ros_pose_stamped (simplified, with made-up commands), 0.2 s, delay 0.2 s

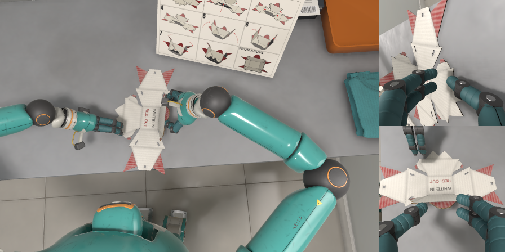R 457 -72 937, 7 52 -85, 100 0 9, 43, tips 0 -31 145, 12 30 146, -12 30 146. L 406 101 861, 1 -67 -74, -1 74 -67, 14, tips 0 16 145, 12 -15 147, -12 -15 146. Base. Camera 242 -149 1772, 21 2 -98, 8 -100 0
right_pose: {position: {x: 0.4572, y: -0.0717, z: 0.9372}, orientation: {x: -0.672, y: -0.688, z: -0.221, w: 0.162}}
right_gripper: {position: 0.0433}
right_thumb: {thumb_x: 0.0000, thumb_y: -0.0307, thumb_z: 0.1452}
right_index: {index_x: 0.0115, index_y: 0.0297, index_z: 0.1464}
right_middle: {middle_x: -0.0115, middle_y: 0.0297, middle_z: 0.1464}
left_pose: {position: {x: 0.4059, y: 0.1010, z: 0.8615}, orientation: {x: -0.005, y: 0.934, z: -0.358, w: 0.003}}
left_gripper: {position: 0.0135}
left_thumb: {thumb_x: 0.0000, thumb_y: 0.0159, thumb_z: 0.1453}
left_index: {index_x: 0.0115, index_y: -0.0147, index_z: 0.1466}
left_middle: {middle_x: -0.0115, middle_y: -0.0148, middle_z: 0.1464}
base: {forward: 0.0000, left: 0.0000, turn_left: 0.000}

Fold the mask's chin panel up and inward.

right_pose: {position: {x: 0.4604, y: -0.0315, z: 0.8774}, orientation: {x: -0.673, y: -0.688, z: -0.217, w: 0.166}}
right_gripper: {position: 0.0432}
right_thumb: {thumb_x: 0.0000, thumb_y: -0.0302, thumb_z: 0.1452}
right_index: {index_x: 0.0115, index_y: 0.0298, index_z: 0.1463}
right_middle: {middle_x: -0.0115, middle_y: 0.0298, middle_z: 0.1463}
left_pose: {position: {x: 0.4006, y: 0.1058, z: 0.8658}, orientation: {x: -0.005, y: 0.934, z: -0.358, w: 0.002}}
left_thumb: {thumb_x: 0.0000, thumb_y: 0.0159, thumb_z: 0.1455}
left_index: {index_x: 0.0115, index_y: -0.0146, index_z: 0.1468}
left_middle: {middle_x: -0.0115, middle_y: -0.0145, middle_z: 0.1466}
base: {forward: -0.0001, left: -0.0001, turn_left: 0.000}
